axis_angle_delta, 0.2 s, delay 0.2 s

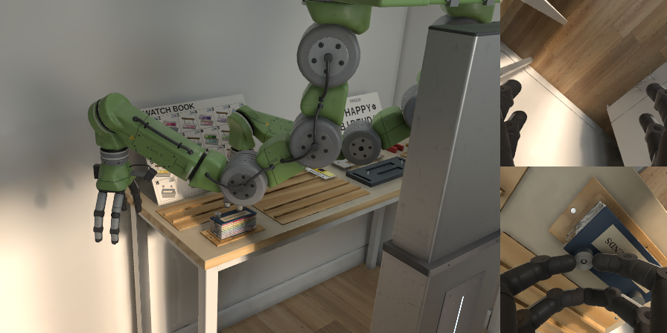R 447 147 54, 5 5 -100, -73 68 0, 13, tips 18 -14 131, 18 16 131, -18 5 129, -18 -6 130. L 382 509 143, 0 0 -100, -72 69 0, 126, tips 18 72 147, 18 -72 147, -18 -71 147, -18 71 147. Base. Camera -591 863 711, 74 -55 -39, -58 -82 4

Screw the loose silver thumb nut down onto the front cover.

right position: 0.4 -1.3 -0.1; rotation: 0.00 0.00 -1.00 47.5; gripper: 0.1; thumb: 0.0 0.9 -0.5; index: 0.0 -1.3 -0.7; middle: 0.0 -1.1 -0.6; ring: 0.0 1.1 -0.6
left position: 0.0 0.0 0.0; thumb: 0.0 0.0 0.0; index: 0.0 0.0 0.0; middle: 0.0 0.0 0.0; ring: 0.0 0.0 0.0
